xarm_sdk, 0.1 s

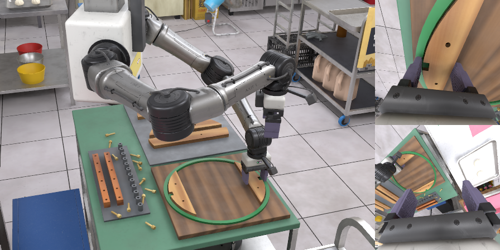R 532 -320 1281, 0 0 -100, 0 -100 0, 94. L 524 -35 885, 0 0 -100, -93 -38 0, 61. Base. Camera 413 -1538 1982, -8 86 -51, 99 10 1
right.set_servo_cartesian([532.5, -320.1, 1281.0, 180.0, 0.0, 0.0])
right.set_gripper_position(850)
left.set_servo_cartesian([524.1, -34.8, 885.0, -179.9, 0.0, -67.8])
left.set_gripper_position(554)
base.move(0.0, 0.0, 0.0)

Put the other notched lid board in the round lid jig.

right.set_servo_cartesian([532.6, -320.2, 1281.2, 180.0, 0.0, 0.0])
left.set_servo_cartesian([524.0, -34.9, 885.4, -179.9, 0.0, -67.8])
left.set_gripper_position(642)
base.move(0.0, -0.2, 0.0)
